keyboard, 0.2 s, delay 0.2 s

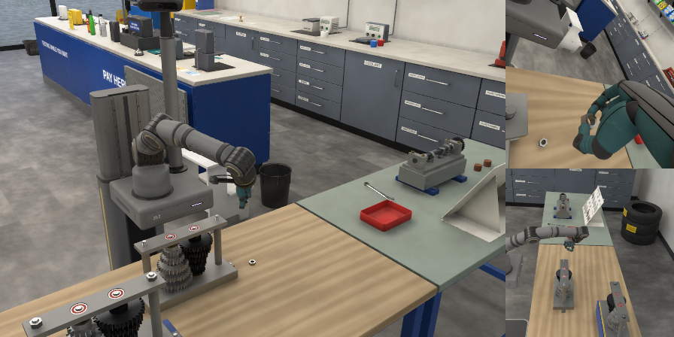R -25 695 1266, 0 100 0, 19 0 98, 8, tips 15 25 90, 15 52 91, 5 38 53. Base. Camera 1733, 0 41 91, 100 0 0

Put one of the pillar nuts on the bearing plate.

> a1 x8 B -10 -28 -0.1
